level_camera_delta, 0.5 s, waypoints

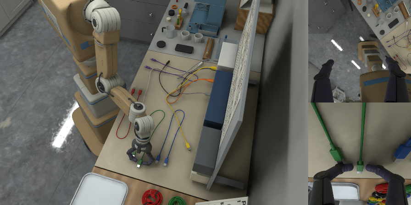R -100 1175 470, -13 93 -35, 94 0 -35, 27, tips 0 -22 130, 0 21 130. L -208 621 1438, 0 100 0, 57 0 -82, 126, tips 0 75 146, 0 -74 147. Base. Camera 1177, -2 82 57, 100 3 0

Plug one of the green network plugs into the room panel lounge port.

R498504497499501500490t500506500i500495500 L500500500500500500500 B500500500
